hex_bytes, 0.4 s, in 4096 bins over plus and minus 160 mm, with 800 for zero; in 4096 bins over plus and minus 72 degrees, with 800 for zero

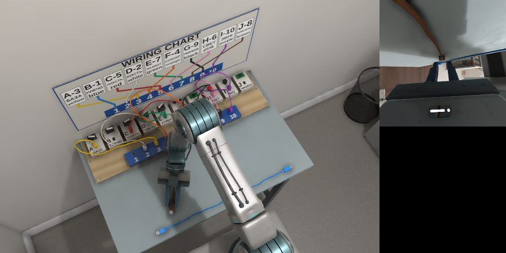R -51 1330 335, -9 57 -82, 99 -1 -11, 22. Base. Camera 1358, 1 90 43, 100 -1 0

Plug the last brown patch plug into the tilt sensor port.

85D7FE84F7FE7FE7F6CD6800800800
